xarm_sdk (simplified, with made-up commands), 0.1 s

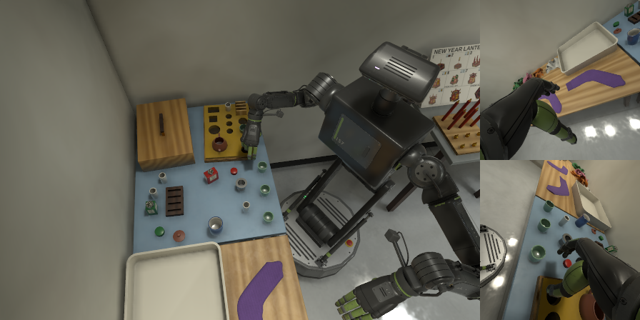R 242 -338 97, 0 0 -100, 77 64 0, 71, tips 15 4 124, 24 90 125, 7 90 125, -10 40 66, -21 39 60. L 434 338 344, -1 1 -100, -96 29 1, 96, tips 15 12 123, 21 -106 124, 4 -106 125, -13 -107 122, -28 -104 102. Base. Camera 773 257 1236, -33 -43 -84, -80 60 0
right.set_servo_cartesian([242.2, -338.2, 97.1, -179.7, 0.1, 129.6])
right.set_gripper_position(629)
right.move_thumb(14.7, 3.9, 124.3)
right.move_index(24.2, 89.9, 125.3)
right.move_middle(6.5, 89.9, 125.2)
right.move_ring(-9.7, 40.3, 65.6)
right.move_little(-21.5, 39.2, 59.6)
left.set_servo_cartesian([434.4, 337.8, 344.1, 179.5, 0.4, -106.7])
left.set_gripper_position(850)
left.move_thumb(15.0, 12.0, 123.1)
left.move_index(21.1, -105.6, 124.2)
left.move_middle(4.0, -106.2, 125.3)
left.move_ring(-12.5, -106.9, 121.5)
left.move_little(-28.1, -104.4, 102.2)
base.move(0.0, 0.0, 0.0)

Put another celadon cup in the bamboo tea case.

right.set_servo_cartesian([265.3, -284.6, 97.6, -180.2, 0.0, 139.1])
right.set_gripper_position(632)
right.move_thumb(14.9, 3.3, 124.2)
right.move_index(24.2, 90.1, 125.3)
right.move_middle(6.6, 90.1, 125.2)
right.move_ring(-10.4, 40.3, 65.0)
right.move_little(-21.3, 39.1, 59.9)
left.set_servo_cartesian([434.6, 337.8, 343.9, 179.5, 0.4, -106.7])
base.move(-0.1, -0.1, 0.0)
